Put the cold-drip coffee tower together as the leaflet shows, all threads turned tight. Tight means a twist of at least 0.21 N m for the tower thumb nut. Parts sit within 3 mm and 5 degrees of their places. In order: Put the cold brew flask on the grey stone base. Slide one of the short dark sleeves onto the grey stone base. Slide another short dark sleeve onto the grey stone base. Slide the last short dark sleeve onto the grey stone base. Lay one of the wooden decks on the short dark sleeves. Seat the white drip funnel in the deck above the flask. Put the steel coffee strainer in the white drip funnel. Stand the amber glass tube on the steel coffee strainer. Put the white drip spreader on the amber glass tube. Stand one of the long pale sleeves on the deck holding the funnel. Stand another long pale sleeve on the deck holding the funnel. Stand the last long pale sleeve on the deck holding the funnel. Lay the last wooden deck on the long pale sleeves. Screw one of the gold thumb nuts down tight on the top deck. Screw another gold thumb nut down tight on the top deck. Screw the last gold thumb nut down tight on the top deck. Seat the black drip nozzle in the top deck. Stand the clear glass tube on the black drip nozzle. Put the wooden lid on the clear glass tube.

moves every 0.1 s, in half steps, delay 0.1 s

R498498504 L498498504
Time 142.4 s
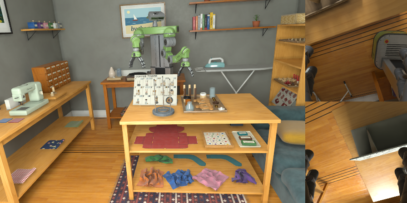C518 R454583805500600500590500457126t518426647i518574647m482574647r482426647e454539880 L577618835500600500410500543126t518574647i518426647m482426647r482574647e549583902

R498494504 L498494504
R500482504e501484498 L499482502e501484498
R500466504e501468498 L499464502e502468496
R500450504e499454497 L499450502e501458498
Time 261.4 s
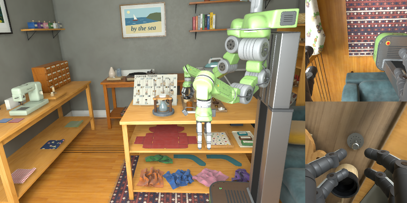C518 R569649745500600500406500467026t518479647i518521646m482521647r482479647e604591677 L544614473499600500515500599126t518574647i518426647m482426647r482574647e597580518

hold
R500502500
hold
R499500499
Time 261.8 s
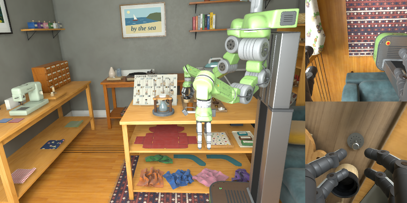C518 R570649745500600500406500467026t518479647i518521646m482521647r482479647e604591677 L545614473499600500515500599126t518574647i518426647m482426647r482574647e598580518

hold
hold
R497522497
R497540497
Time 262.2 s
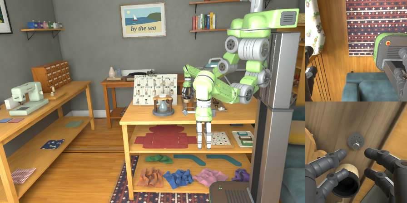C518 R570649745500600500406500467026t518479647i518521646m482521647r482479647e604591677 L545614473499600500515500599126t518574647i518426647m482426647r482574647e598580518

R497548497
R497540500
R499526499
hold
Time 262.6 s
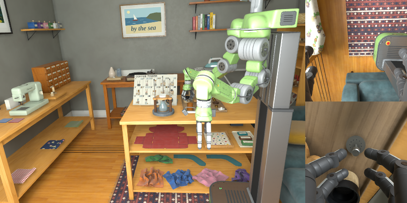C518 R570657745500600499406500467026t518479647i518521646m482521647r482479647e604592677 L545614473499600500515500599126t518574647i518426647m482426647r482574647e598580518

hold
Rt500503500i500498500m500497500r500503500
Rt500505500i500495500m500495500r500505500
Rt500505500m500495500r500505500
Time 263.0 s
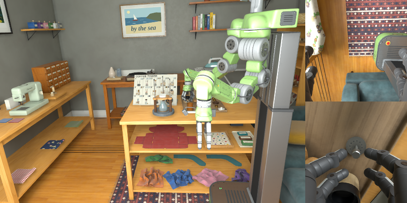C518 R570658745500600500406500467024t518480647i518520646m482520647r482480647e604592677 L545614473499600500515500599126t518574647i518426647m482426647r482574647e598580518

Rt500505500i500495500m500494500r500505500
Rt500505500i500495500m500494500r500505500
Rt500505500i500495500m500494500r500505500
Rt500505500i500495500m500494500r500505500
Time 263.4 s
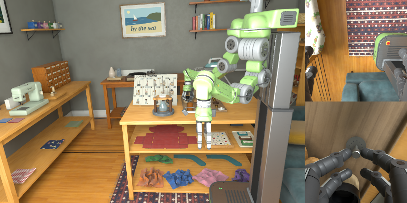C518 R570658745500600500406500467012t518486647i518514647m482513647r482486647e604592677 L545614473499600500515500599126t518574647i518426647m482426647r482574647e598580518

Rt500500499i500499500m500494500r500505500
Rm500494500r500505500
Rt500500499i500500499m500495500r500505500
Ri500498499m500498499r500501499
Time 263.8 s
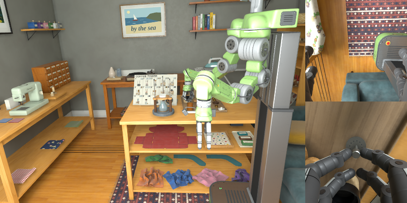C518 R570658745500600500406500467012t518486646i518514647m482507647r482491647e604592677 L545614473499600500515500599126t518574647i518426647m482426647r482574647e598580518

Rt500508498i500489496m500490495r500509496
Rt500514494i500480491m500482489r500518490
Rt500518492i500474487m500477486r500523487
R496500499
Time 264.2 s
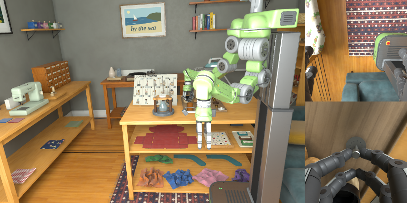C518 R570658745500600500406500467008t518488646i518512646m482504646r482493646e604592677 L545614473499600500515500599126t518574647i518426647m482426647r482574647e598580518

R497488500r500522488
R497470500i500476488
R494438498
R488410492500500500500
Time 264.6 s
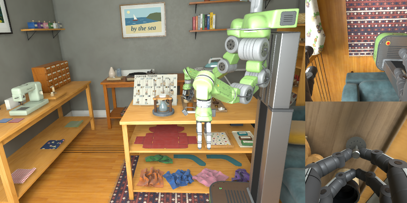C518 R570653745500600500406500467007t518489646i518512646m482504645r482494645e604592677 L544614473499600500515500599126t518574647i518426647m482426647r482574647e598580518

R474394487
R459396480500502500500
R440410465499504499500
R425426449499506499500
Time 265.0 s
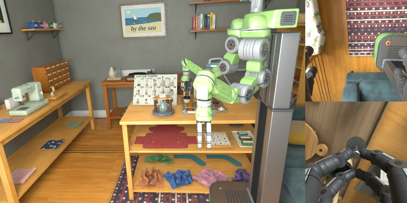C518 R564632742499600501405499468007t518489646i518512646m482504645r482494645e602588676 L545614473499600500515500599126t518574647i518426647m482426647r482574647e598580518

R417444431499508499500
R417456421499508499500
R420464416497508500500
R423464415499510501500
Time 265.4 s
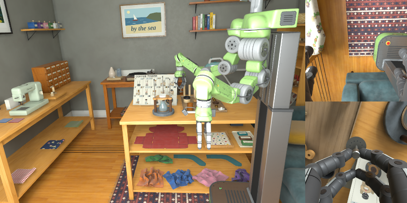C518 R548620728500600501404500473007t518489646i518512646m482504645r482494645e595583672 L544614473499600500515500599126t518574647i518426647m482426647r482574647e598580518

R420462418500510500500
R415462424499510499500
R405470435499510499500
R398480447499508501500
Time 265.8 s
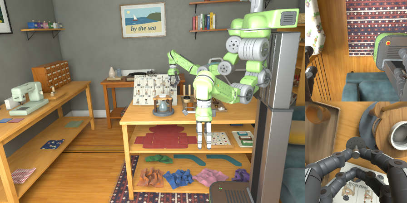C518 R532612711500600501402500480007t518489646i518512646m482504645r482494645e587579666 L545614473499600500515501599126t518574647i518426647m482426647r482574647e598580518

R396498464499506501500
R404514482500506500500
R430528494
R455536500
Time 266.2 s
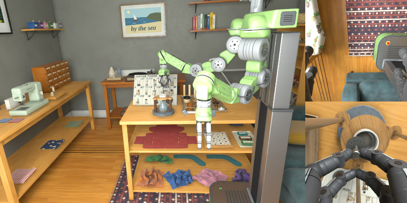C518 R513611705501600501401501485007t518489646i518512646m482504645r482494645e573575666 L544614473499600500515500599126t518574647i518426647m482426647r482574647e598580518

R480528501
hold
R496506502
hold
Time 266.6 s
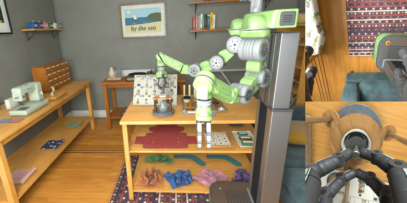C518 R510615705500600501401500485007t518489646i518512646m482504645r482494645e570575666 L545614473499600500515500599126t518574647i518426647m482426647r482574647e598580518

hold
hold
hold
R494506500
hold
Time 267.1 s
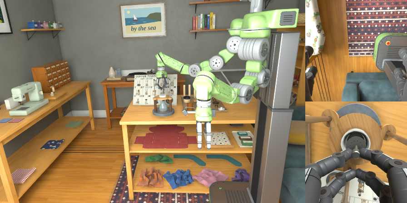C518 R509615705500600501401500485007t518489646i518512646m482504645r482494645e571575666 L544614473499600500515500599126t518574647i518426647m482426647r482574647e598580518

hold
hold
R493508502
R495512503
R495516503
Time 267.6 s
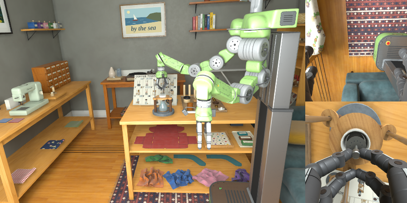C518 R509616705500600501401500485007t518489646i518512646m482504645r482494645e570575666 L545614473499600500515500599126t518574647i518426647m482426647r482574647e598580518

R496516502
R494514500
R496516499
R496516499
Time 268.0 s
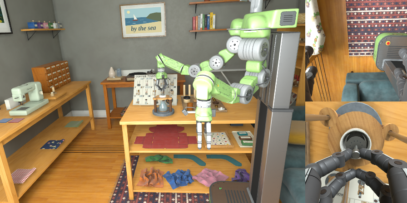C518 R509618705500600501401500485007t518489646i518512646m482504645r482494645e571576666 L544614473499600500515500599126t518574647i518426647m482426647r482574647e598580518

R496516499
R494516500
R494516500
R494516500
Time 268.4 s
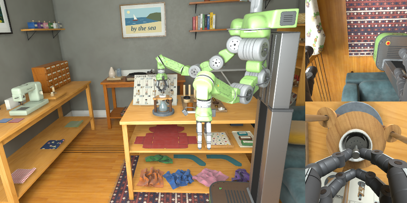C518 R509621705500600501401500485007t518489646i518512646m482504645r482494645e571577665 L545614473499600500515500599126t518574647i518426647m482426647r482574647e598580518

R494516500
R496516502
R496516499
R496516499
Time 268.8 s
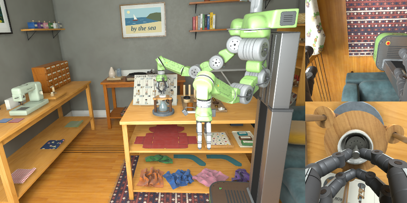C518 R509623705500600501401500485007t518489646i518512646m482504645r482494645e571577665 L545614473499600500515500599126t518574647i518426647m482426647r482574647e598580518

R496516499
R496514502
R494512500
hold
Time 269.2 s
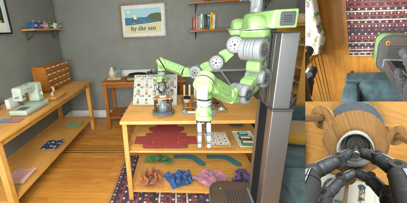C518 R509625705500600501401500485007t518489646i518512646m482504645r482494645e572578665 L545614473499600500515500599126t518574647i518426647m482426647r482574647e598580518

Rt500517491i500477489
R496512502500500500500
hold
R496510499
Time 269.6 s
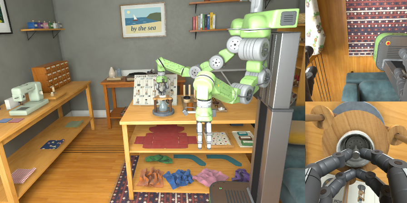C518 R509626705499600501401499485007t519489646i518512646m482504645r482494645e572578665 L545614473499600500515500599126t518574647i518426647m482426647r482574647e598580518

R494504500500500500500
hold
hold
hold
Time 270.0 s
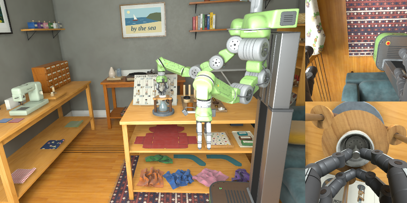C518 R509625705499600500401499485007t519489646i518512646m482504645r482494645e572578665 L544614473499600500515500599126t518574647i518426647m482426647r482574647e598580518

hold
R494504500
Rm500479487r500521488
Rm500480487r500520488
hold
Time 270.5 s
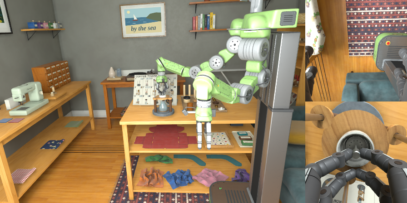C518 R509625705499600500401499485007t519489646i518512646m482504645r482494645e572578665 L545614473499600500515500599126t518574647i518426647m482426647r482574647e598580518

Rt500511495i500484493m500488493r500513493
R496508499t500503499i500496499m500499499r500501499
R496512499501498499500t500499500i500501500m500504500r500496500
Rt500499500i500501500m500504500r500495500
R497510500500500497500t500498500i500502500m500504501r500495501
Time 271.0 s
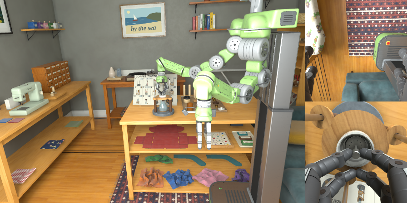C518 R509626705499600501401499484009t519488646i518513647m482506645r482492645e572578665 L545614473499600500515500599126t518574647i518426647m482426647r482574647e598580518

Rt500498500i500502500m500503501r500496501
R494500500t500493500i500507500m500510501r500491501
R496492499t500487501i500512500m500517501r500486501
R496480499t500483501i500516500m500521501r500482501
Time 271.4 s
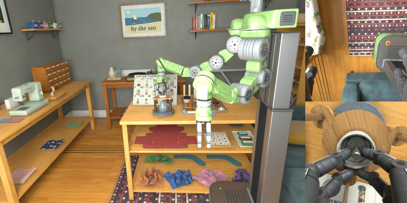C518 R509626705500600500401500484016t519485646i518516647m482511646r482486646e572578665 L544614473499600500515500599126t518574647i518426647m482426647r482574647e598580518

R494468500t500483500i500517500m500520500r500482500
R503456500t500490500i500511500
R531448498m500507500
R562446499r500497500
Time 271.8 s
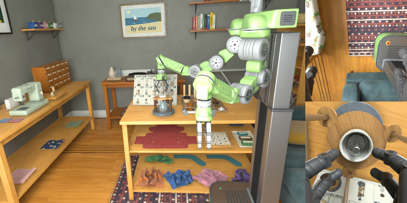C518 R510619705500600501401500484053t519465647i518534647m482533646r482467647e571576666 L544614473499600500515500599126t518574647i518426647m482426647r482574647e598580518

R582456501r500499500
R591468500
R601482504
R605494508500496497500
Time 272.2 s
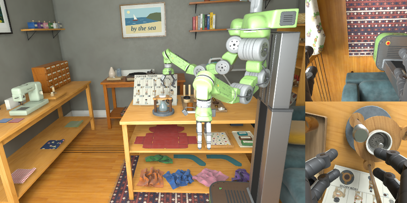C518 R526609705499600501401499484055t519464647i518535647m482536647r482464646e582576663 L545614473499600500515500599126t518574647i518426647m482426647r482574647e598580518

R610510509498490496500
R610522509498482496500
R609532506498478496500
R608536505498478496500
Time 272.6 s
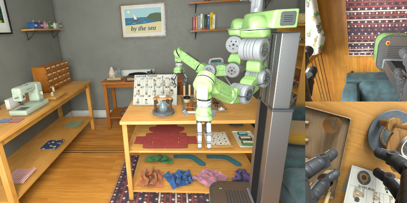C518 R548609707499600501403499478055t519464647i518535647m482536647r482464646e599576658 L545614473499600500515500599126t518574647i518426647m482426647r482574647e598580518

R601540501498486496500
R592540499
R572542497
R551538497
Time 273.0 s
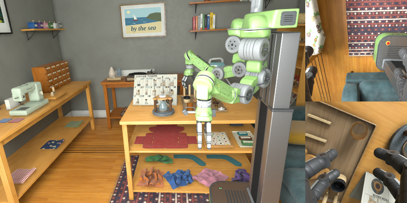C518 R570616708499600500405499468055t519464647i518535647m482536647r482464646e613581651 L545614473499600500515500599126t518574647i518426647m482426647r482574647e598580518

R528528498
hold
R499506499
hold
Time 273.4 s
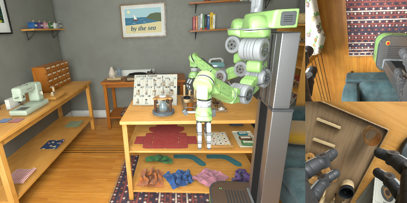C518 R577621708500600500405500468055t519464647i518535647m482536647r482464646e617585648 L545614473499600500515500599126t518574647i518426647m482426647r482574647e598580518

hold
R485498492
R471494482e501486496
R453514469e498494490
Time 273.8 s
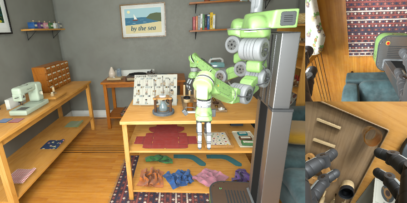C518 R576621707500600500405500468055t519464647i518535647m482536647r482464646e617585648 L545614473499600500515500599126t518574647i518426647m482426647r482574647e598580518

R444548461499502501500e500508484
R456578469e507526483
R481586483
R497580492
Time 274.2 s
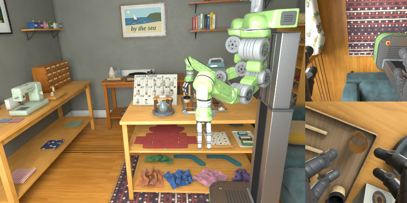C518 R567628701500600499405500469055t519464647i518535647m482536647r482464646e615586646 L544614473499600500515500599126t518574647i518426647m482426647r482574647e598580518

R500564497501500501500
R499540499
R497518497
hold
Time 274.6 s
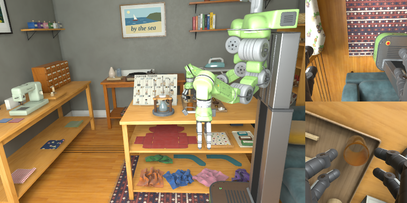C518 R567641700500600500405500469055t519464647i518535647m482536647r482464646e617592644 L545614473499600500515500599126t518574647i518426647m482426647r482574647e598581518

hold
hold
hold
R500502500
hold
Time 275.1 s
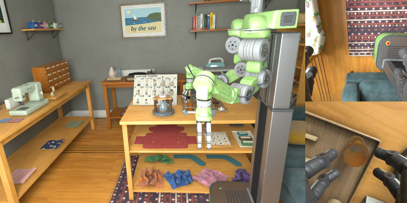C518 R567642700500600500405500469055t519464647i518535647m482536647r482464646e617593644 L545614473499600500515500599126t518574647i518426647m482426647r482574647e598581518

hold
R497502497
hold
R499502499
R499510499
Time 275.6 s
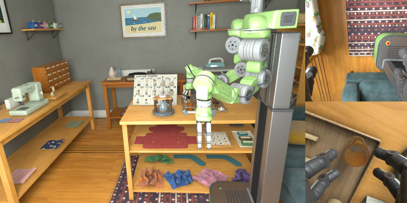C518 R567641700500600500405500469055t519464647i518535647m482536647r482464646e617593644 L545614473499600500515500599126t518574647i518426647m482426647r482574647e598581518

R496530499
R496548499500502500500
R496554499
R497542497
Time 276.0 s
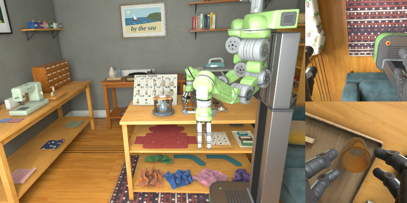C518 R567648700500600500405500469055t519464647i518535647m482536647r482464646e617595644 L545614473499600500515500599126t518574647i518426647m482426647r482574647e598581518

R497524497
hold
R497502500
hold
Rt500505500i500495500m500495500r500504500
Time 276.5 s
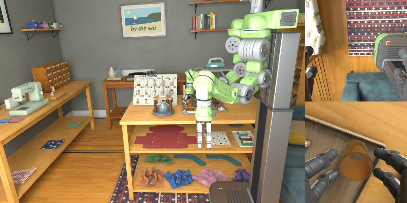C518 R567652700500600500405500470055t519464647i518535647m482536647r482464646e617597644 L545614473499600500515500599126t518574647i518426647m482426647r482574647e598581518

Rt500511500i500490500m500490500r500510500
Rt500513500i500488500m500488500r500512500
Rt500511500i500488500m500488500r500512500
Rt500500499i500498500m500494500r500505500
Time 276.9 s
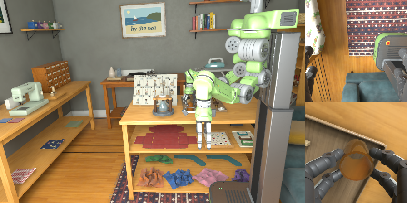C518 R567652700500600500405500470037t519474647i518527647m482527647r482473647e617597644 L545614473499600500515500599126t518574647i518426647m482426647r482574647e598581518

Rt500505498i500495498m500495498r500503499
Rt500514495i500482494m500483494r500516495
Rt500520493i500475490m500476490r500524491
R499496499i500476491m500476491
R499484499501500499500
